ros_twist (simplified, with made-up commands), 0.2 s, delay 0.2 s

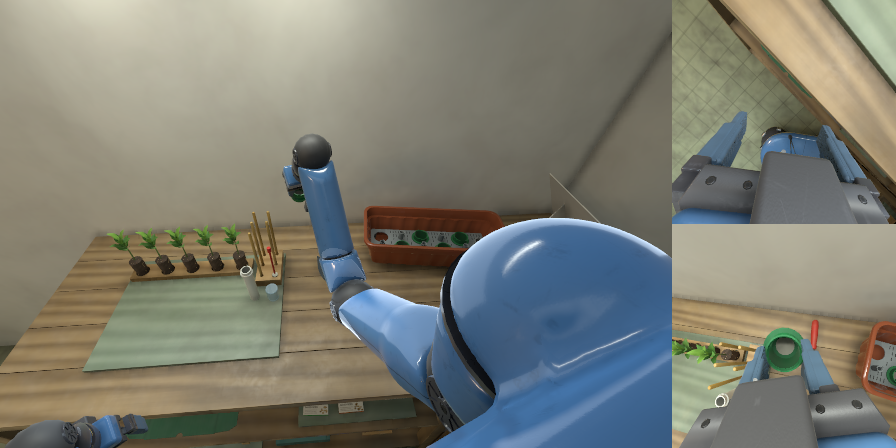R 668 -386 314, 58 -16 -80, -27 -96 0, 44. L 466 214 78, 26 1 -97, 0 -100 -1, 94. Base. Camera 95 -60 792, 57 -45 -69, -62 -78 0

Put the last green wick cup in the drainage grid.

right_twist: {linear: {x: 0.000, y: -0.002, z: 0.000}, angular: {x: -0.02, y: -0.01, z: 0.00}}
right_gripper: {position: 0.035}
left_twist: {linear: {x: 0.000, y: 0.000, z: 0.000}, angular: {x: 0.00, y: 0.00, z: 0.00}}
left_gripper: {position: 0.094}
cmd_vel: {linear: {x: -0.005, y: -0.012}, angular: {z: -0.06}}
